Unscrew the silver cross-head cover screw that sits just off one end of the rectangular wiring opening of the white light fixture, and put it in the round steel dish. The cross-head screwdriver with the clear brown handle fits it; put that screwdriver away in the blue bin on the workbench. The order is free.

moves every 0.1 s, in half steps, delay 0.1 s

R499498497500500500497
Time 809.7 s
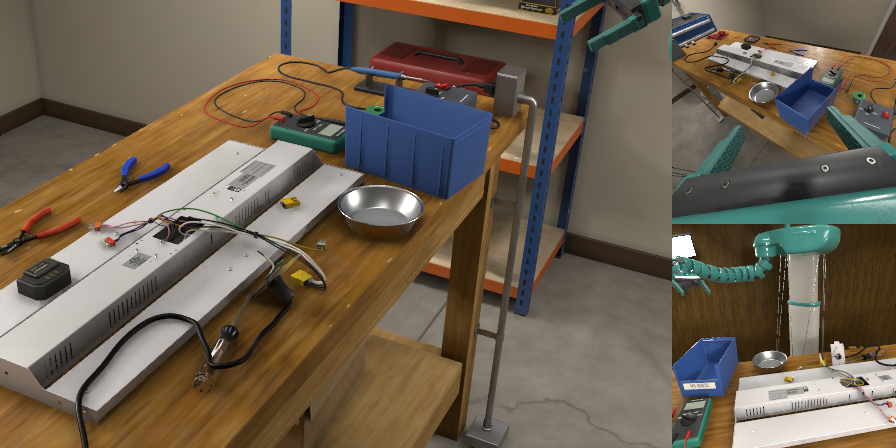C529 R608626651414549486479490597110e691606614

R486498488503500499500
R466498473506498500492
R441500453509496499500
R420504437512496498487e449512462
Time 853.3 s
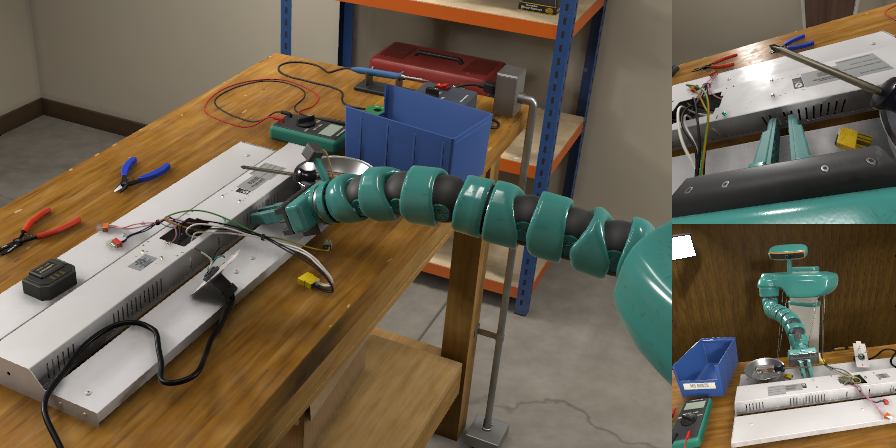C529 R473695603421544543548500588013e575665554

hold
R508510497498502495500e499508497
R511512494495500491500e499508497
R517512490494500489500e499504502
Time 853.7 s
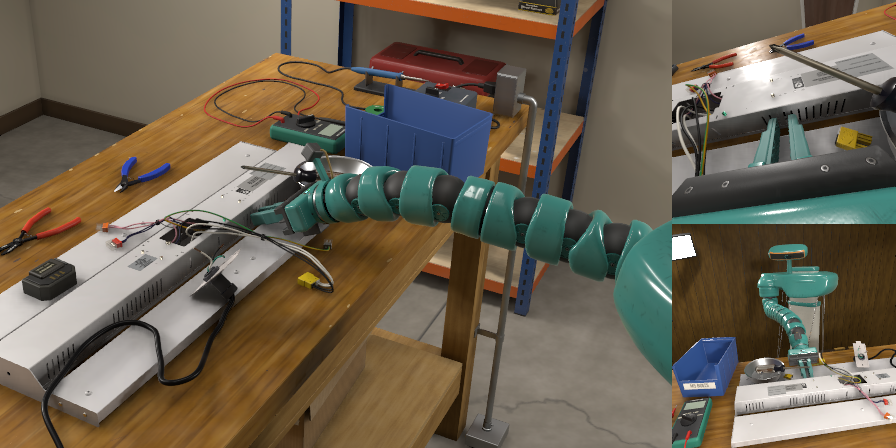C529 R473695603422545543548500588013e575666553

R520512487493500486500e504498506
R522514487493500486500e501496503
R522514489493500486500
R524516484493500484500
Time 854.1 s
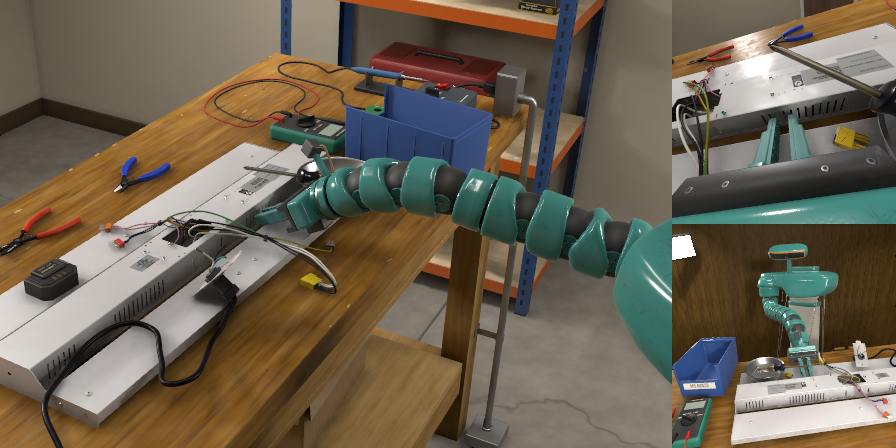C529 R475695602425551541548500588013e575664553

R525516486493500486500
R522516489493500486500
R522516489494500487500
R522516489496500488500
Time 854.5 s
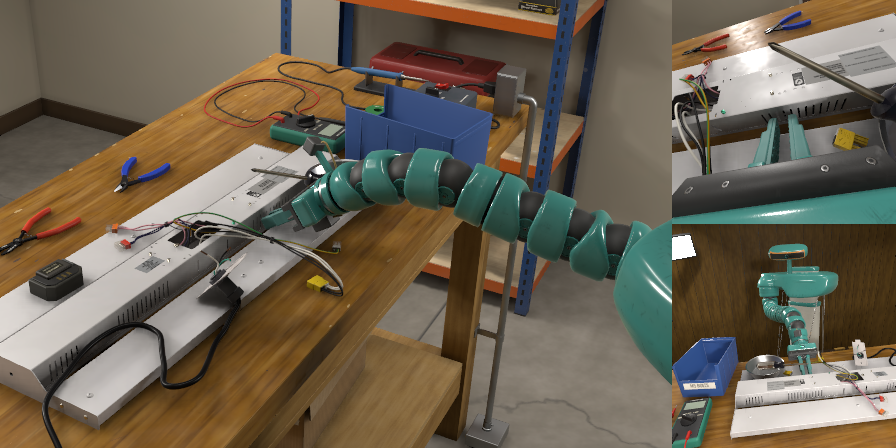C529 R478695600428557540549501587014e576664553

R522516489496498490500
R513516494497498492500
hold
hold
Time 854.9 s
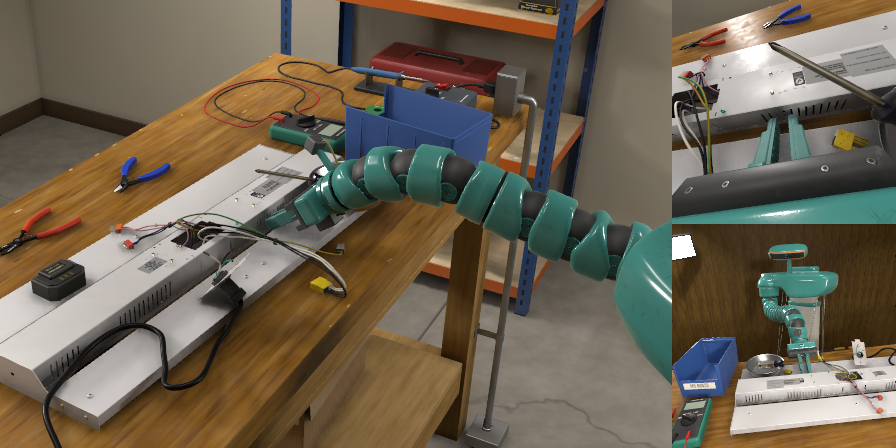C529 R480695599430560539548500588013e576664553

R516516493497506492500
R519516490496510490500
R525516486494510489500
R528516483494506489500
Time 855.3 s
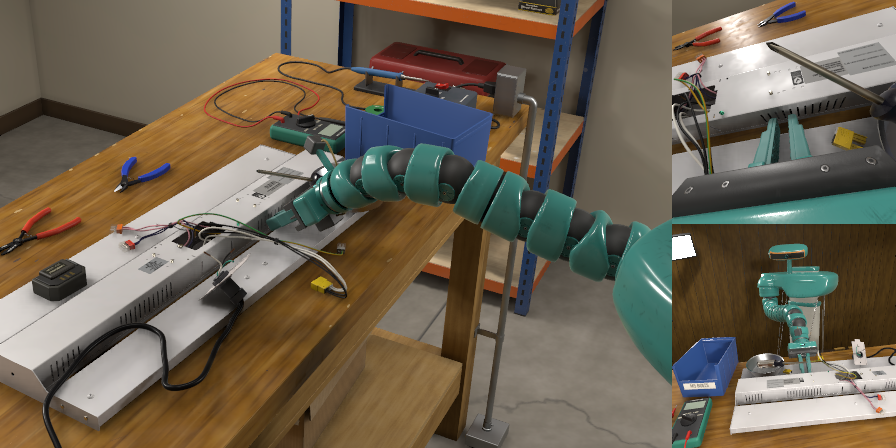C529 R481695599433562541552500585013e575663552

R528516485494504487500
R528516485493504486500
R528514485491506485500
R526514484493504486500
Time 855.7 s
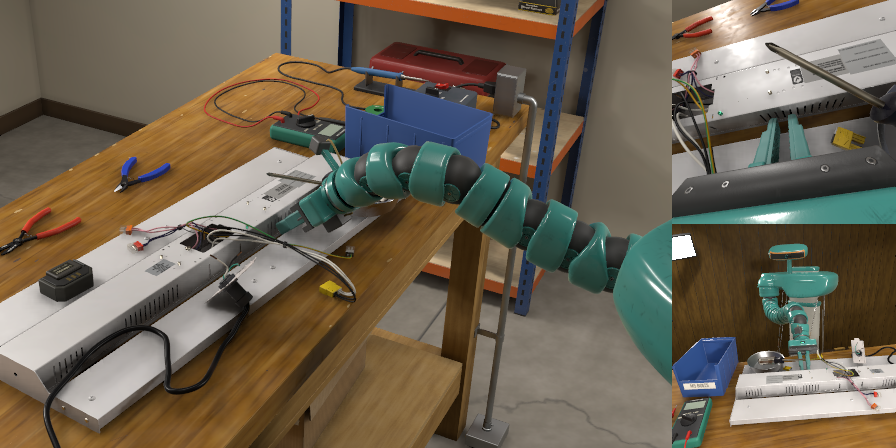C529 R485695596438567541555500583013e576665550

R528514483493504486500
R526514484492504488500
R528512483492504488500
R528512483493506491500
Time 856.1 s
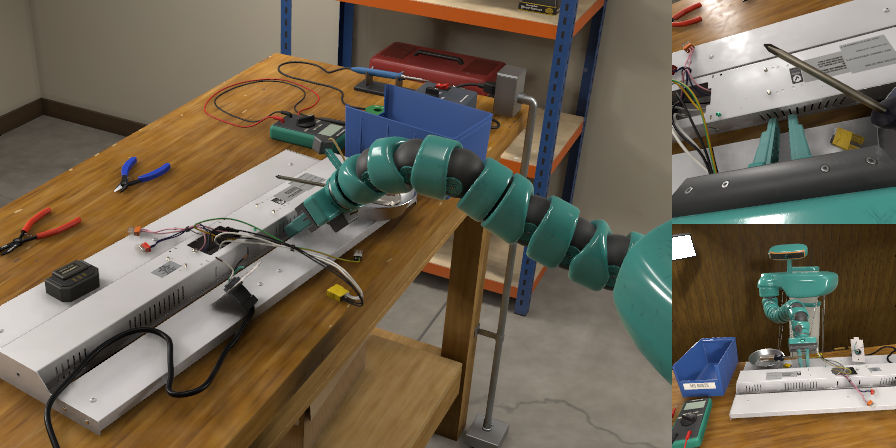C529 R489695594443572540557500582014e575663549

R526512483495506491500
R525512482495504491500
R519512484
R516510487496502494500
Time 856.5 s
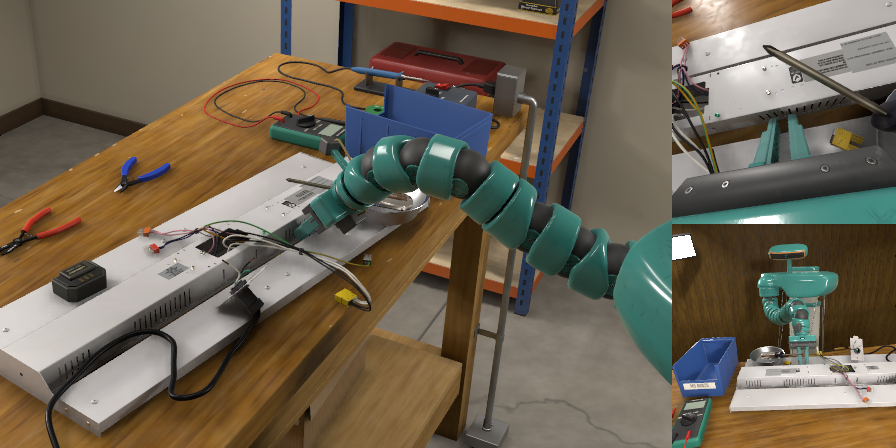C529 R493695591447575540560500580013e576665547

hold
hold
R518512488496502494500
R522512483
